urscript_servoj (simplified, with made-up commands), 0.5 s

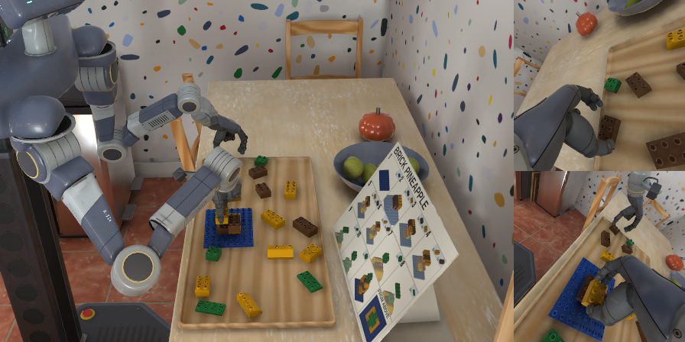R joints 36 52 -73 98 76 -80 -40, 411 -23 820, 0 0 -100, -2 100 0, 41, tips 15 18 124, 23 74 125, 6 74 125, -10 42 56, -22 42 51. L joints 86 21 -82 119 3 -89 32, 422 321 790, 0 0 -100, -86 -51 1, 62, tips 15 -8 124, 23 -85 125, 7 -86 125, -10 -40 66, -22 -39 59. Torso joints 494. Base. Camera 512 -1270 1734, 0 84 -54, 100 -1 -2
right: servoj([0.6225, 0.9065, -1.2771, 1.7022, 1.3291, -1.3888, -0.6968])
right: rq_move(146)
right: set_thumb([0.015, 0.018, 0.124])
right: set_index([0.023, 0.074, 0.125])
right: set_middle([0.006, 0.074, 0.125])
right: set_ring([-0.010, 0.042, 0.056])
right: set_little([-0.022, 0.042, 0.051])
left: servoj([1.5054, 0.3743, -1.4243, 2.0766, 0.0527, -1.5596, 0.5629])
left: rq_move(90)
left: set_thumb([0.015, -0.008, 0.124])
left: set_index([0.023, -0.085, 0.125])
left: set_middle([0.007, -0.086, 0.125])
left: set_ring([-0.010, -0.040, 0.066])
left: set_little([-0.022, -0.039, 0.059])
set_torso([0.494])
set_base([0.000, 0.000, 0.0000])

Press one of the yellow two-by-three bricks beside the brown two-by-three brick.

right: servoj([0.6275, 0.9047, -1.2761, 1.6993, 1.3319, -1.3888, -0.7049])
right: rq_move(184)
right: set_thumb([0.019, 0.058, 0.110])
right: set_index([0.021, 0.054, 0.120])
right: set_middle([0.005, 0.054, 0.118])
right: set_ring([-0.011, 0.042, 0.056])
left: servoj([1.5043, 0.3747, -1.4267, 2.0774, 0.0501, -1.5603, 0.5625])
left: rq_move(89)
left: set_index([0.023, -0.086, 0.125])
left: set_little([-0.021, -0.040, 0.059])
set_base([0.000, 0.000, -0.0003])
